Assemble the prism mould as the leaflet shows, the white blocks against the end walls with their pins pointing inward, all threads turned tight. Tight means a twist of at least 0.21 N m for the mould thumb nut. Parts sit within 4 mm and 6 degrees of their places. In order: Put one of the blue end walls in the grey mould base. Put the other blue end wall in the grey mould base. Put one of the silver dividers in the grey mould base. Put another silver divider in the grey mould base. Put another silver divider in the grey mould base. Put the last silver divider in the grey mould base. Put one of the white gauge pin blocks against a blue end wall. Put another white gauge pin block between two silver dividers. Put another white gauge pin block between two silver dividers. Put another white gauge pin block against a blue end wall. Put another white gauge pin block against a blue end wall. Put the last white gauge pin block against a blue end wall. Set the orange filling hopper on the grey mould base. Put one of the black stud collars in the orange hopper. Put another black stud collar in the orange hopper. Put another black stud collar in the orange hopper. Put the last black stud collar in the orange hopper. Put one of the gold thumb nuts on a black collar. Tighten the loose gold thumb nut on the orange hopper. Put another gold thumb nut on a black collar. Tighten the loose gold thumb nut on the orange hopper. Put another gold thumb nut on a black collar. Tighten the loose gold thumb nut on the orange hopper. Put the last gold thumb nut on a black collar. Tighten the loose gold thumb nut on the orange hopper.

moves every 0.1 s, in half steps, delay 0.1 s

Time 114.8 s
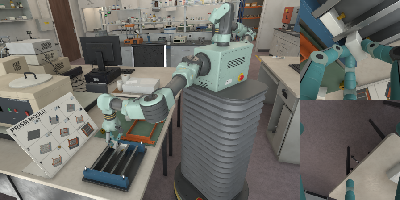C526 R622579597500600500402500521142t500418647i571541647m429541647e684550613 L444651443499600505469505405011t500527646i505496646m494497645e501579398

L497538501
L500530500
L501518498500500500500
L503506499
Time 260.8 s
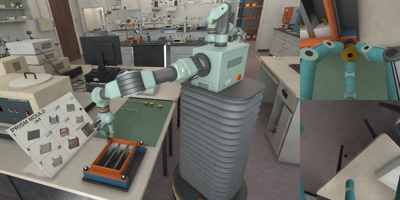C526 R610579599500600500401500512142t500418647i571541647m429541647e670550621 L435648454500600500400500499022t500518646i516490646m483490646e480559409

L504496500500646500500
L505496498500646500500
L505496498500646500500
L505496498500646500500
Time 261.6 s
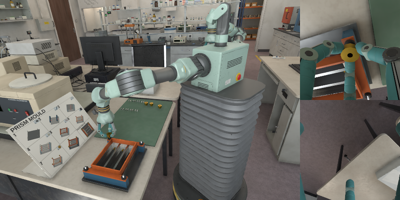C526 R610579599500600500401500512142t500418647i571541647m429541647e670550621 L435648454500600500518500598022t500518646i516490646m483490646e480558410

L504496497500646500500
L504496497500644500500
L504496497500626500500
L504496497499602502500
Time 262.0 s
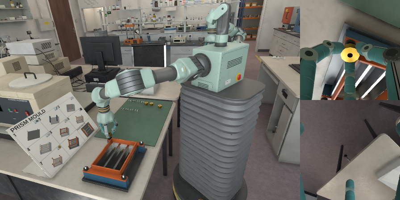C526 R610579599500600500401500512142t500418647i571541647m429541647e670550621 L435648454500600500587500549022t500518646i516490646m483490646e480558410

L504496497499562502500
L504496497500530500500i472519478
hold
hold
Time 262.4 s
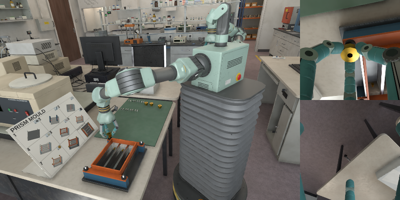C526 R610579599500600500401500512142t500418647i571541647m429541647e670550621 L435648454500600500600500504022t500518646i516490646m483490646e480557410

hold
L502494496t500480489i478515485m524515485
L502492496t500493497i492505496m509505496
L502492496499496502500t500501500i500499500m499500500
L504492497499488502500t500502500i501499500m498499500
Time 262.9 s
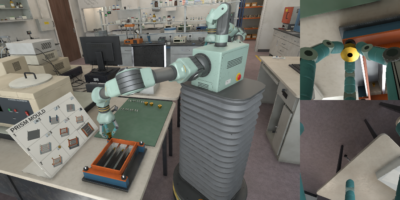C526 R610579599500600500401500512142t500418647i571541647m429541647e670550621 L435648454501600500600499503023t500519646i517490646m483490646e480557410

L504492497500460500500t500503500i502499500m497499500
L504494497500428500500t500503500i502499500m497498500
L503494499500394500500t500505500i503498500m496498500e502508496
L503496499500372500500i503498500
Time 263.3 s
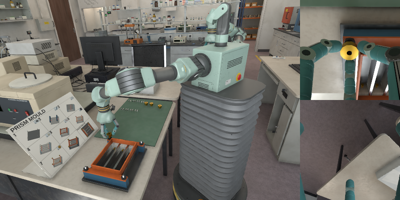C526 R610579599500600500401500512142t500418647i571541647m429541647e669550621 L435648454500600500595500531030t500523647i520488646m480488646e480557410

L502496501500360500500i502499500
L503498499500356500500
L503498499500354500500
L503498499500354500500
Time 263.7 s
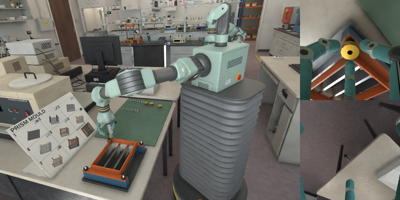C526 R610579599500600500401500512142t500418647i571541647m429541647e669550621 L435648454500600500541500591036t500526647i522487647m477487646e480558410

L503496499500354500500
L503498499500354500500e502510496
L503498499500354500500
L502498501500352500500
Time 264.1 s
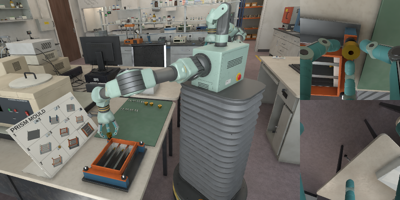C526 R610579599500600500401500512142t500418647i571541647m429541647e669550621 L435648454500600500456500590036t500526647i523487647m477487646e480558409

L504496502500352500500
L504498500498354499500
L504498500498354499500
L503498499500354500500
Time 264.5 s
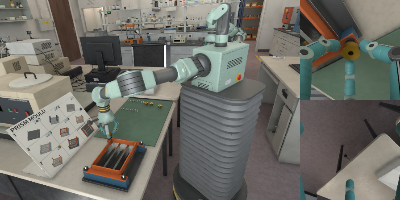C526 R610579599500600500401500512142t500418647i571541647m429541647e669550621 L435648454500600500403500523036t500526647i523487647m477487646e481559409

L500498500500354500500
L500496500500354500500
L502496501500352500500
L502498501500352500500e502508496
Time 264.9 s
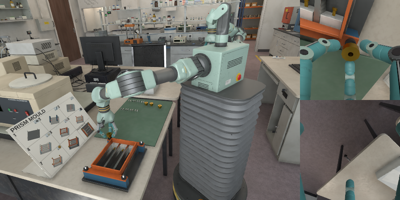C526 R610579599500600500401500512142t500418647i571541647m429541647e669550621 L435648454500600500421500439036t500526647i523487647m477487646e481559409

L503498499500354500500
L501498498500354500500
L503498499500354500500
L503500499500356500500
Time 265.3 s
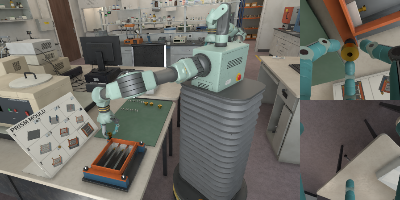C526 R610579599500600500401500512142t500418647i571541647m429541647e669550621 L435648454500600500497500400036t500526647i523487647m477487646e481560409

L502500501500374500500
L500500500500398500500
L500498500500436500500
L503496499
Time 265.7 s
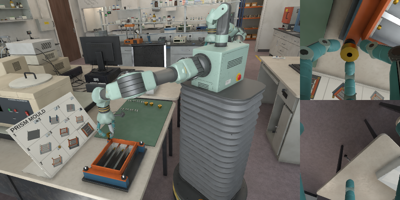C526 R610579599500600500401500512142t500418647i571541647m429541647e669550621 L435648454500600500564500423036t500526647i523487647m477487646e481560409

Lt500501500
hold
hold
L503498499500498500500t500496500i497502500m503502500
L503498499500494500500t500493500i496502500m508505500
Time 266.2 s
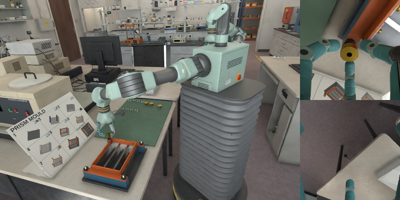C526 R610579599500600500401500512142t500418647i571541647m429541647e669550621 L435648454500600500570500428037t500527647i522487647m477487646e481560409

L503498499500498500500t500495500i496502500
L503498499500504500500t500495500i496502500m504502500
L503496499500510500500t500499499i499501499m501501499
L503498499500518500500t500491496i487507494m512507494
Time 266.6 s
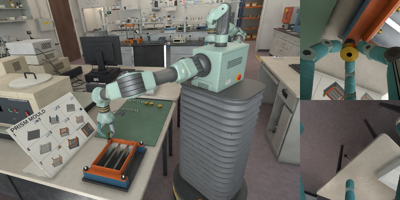C526 R610579599500600500401500512142t500418647i571541647m429541647e669550621 L435648454500600500570500429026t500520647i520489647m482490647e481560409

L503498499500542500500t500482491i476514486m524514485
L503498499500572500500t500479489i472516482m528516481
L503496499500606500500i474516482m528515481e497506501
L503496499500628500500i475515483
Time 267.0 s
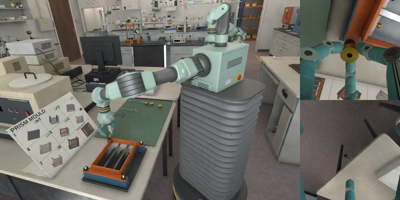C526 R610579599500600500401500512142t500418647i571541647m429541647e669550621 L435649454500600500546500411022t500518645i517490646m482491646e480560409

L503496499500642500500m529514481
L503496499502646501500
L504496500502646501500t500478487i472517480m532516477
L504496500500646500500t500475485i469519476m535518473
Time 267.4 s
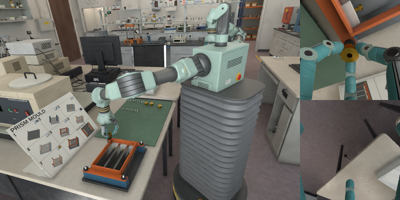C526 R610579599500600500401500512142t500418647i571541647m429541647e670550621 L435649454500600500465500406022t500518645i517490646m482491646e481560409

L504496500500646500500t500472482i466520472m538519469
L504496500500648500500
L504496500500648500500
L505496498500646500500e501504498
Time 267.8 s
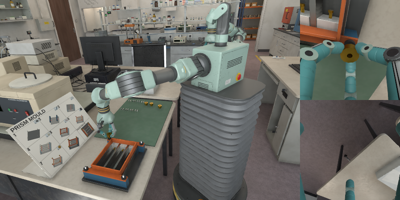C526 R610579599500600500401500512142t500418647i571541647m429541647e670550621 L435649454500600500405500467021t500518645i516490645m482491646e480559409

L507496499500646500500
L507496499500646500500
L507496499500648500500
L506496496500648500500
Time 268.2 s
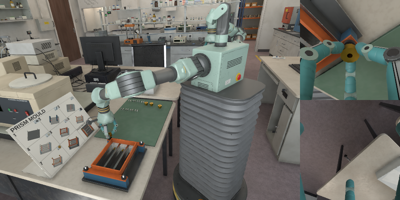C526 R610579599500600500401500512142t500418647i571541647m429541647e670550621 L434649454500600500415500552021t500518645i516491645m483491646e480559409

L506496496500646500500
L506496496500646500500
L505496496499646502500
L505496496500646500500
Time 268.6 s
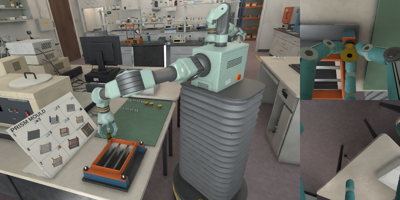C526 R610579599500600500401500512142t500418647i571541647m429541647e670550621 L435649454500600500487500599021t500518645i517491645m483491646e480559410

L505496496500646500500
L505496496500646500500e501504498
L503496495500646500500
L503496495500644500500
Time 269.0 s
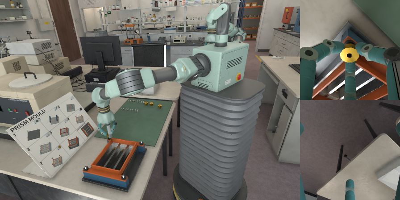C526 R610579599500600500401500512142t500418647i571541647m429541647e670550621 L435649454500600500568500573021t500518645i517491645m483491646e480558410

L503496495500626500500
L502496496499602502500
L502496496499564502500t499473483i465518473
hold
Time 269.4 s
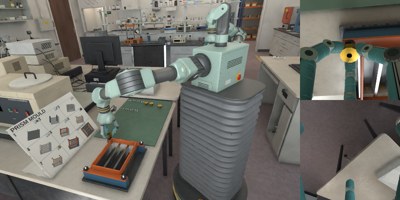C526 R610579599500600500401500512142t500418647i571541647m429541647e670550621 L435649454500600500600500510021t500518645i517491645m483491646e480558410

hold
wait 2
L500494496t500485493i480510489m521511488
L500492496t500499500i499500500m501500500
L502492496500496500500t500501500i501499500m499499500
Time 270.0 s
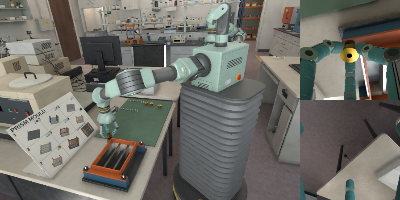C526 R610579599500600500401500512142t500418647i571541647m429541647e669550621 L435649454500600500600500502021t500518645i517491646m483491646e480558410

L502492496500488500500t500502500i502499500m498499500
L502492496500460500500t500503499i502499499m498498499
L501492498500428500500t500503499i502499499m497498499
L501494498500394500500m498499500
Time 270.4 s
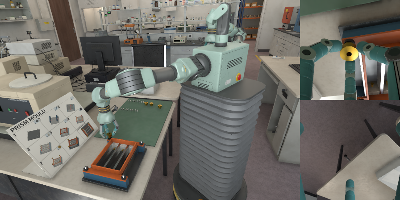C526 R610579599500600500401500512142t500418647i571541647m429541647e669550621 L435648454500600500600500509028t500521646i521489646m481489646e480557410

L503494499500372500500
L503496499500358500500t500502501i501499501m498499501
L503496499500354500500t500502501
L503496499500352500500t500502501e502508496
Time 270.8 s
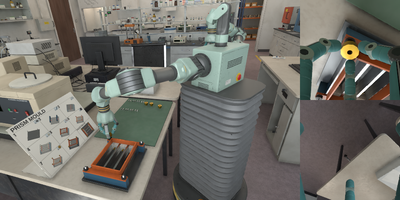C526 R610579599500600500401500512142t500418647i571541647m429541647e669550621 L435648454500600500570500572032t500523645i522488646m479488646e480557410

L503496499500354500500t500502501i501499500m499499500
L503496499500354500500
L503498499500354500500
L504498500500352500500t500501500
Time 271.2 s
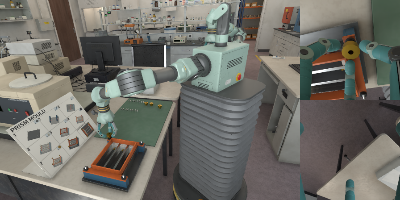C526 R610579599500600500401500512142t500418647i571541647m429541647e669550621 L435648454500600500489500599036t500526646i523487646m477487646e480558409

L504498502500352500500
L502496501500352500500
L502496501500354500500e497510501
L503498499498354499500
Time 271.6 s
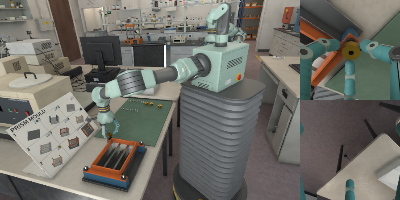C526 R610579599500600500401500512142t500418647i571541647m429541647e669550621 L435648454500600500416500554037t500527646i523487646m477487646e481558409

L503498499500354500500
L503498499500352500500
L502498501500352500500
L502496501500352500500
